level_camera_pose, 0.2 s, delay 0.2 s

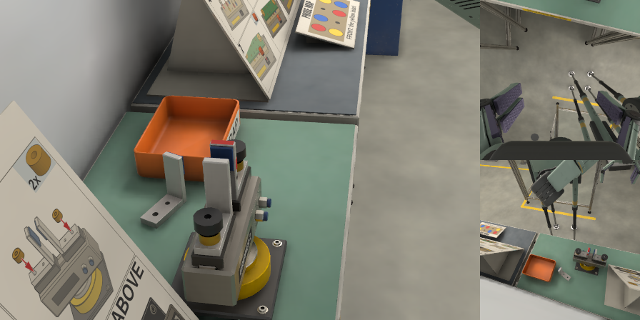R 265 257 455, 0 100 0, 0 0 100, 120. Camera 523, -3 56 83, 100 5 0
R566564364500600500500500600120

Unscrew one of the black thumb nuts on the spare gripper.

R563565366500600500510500600079
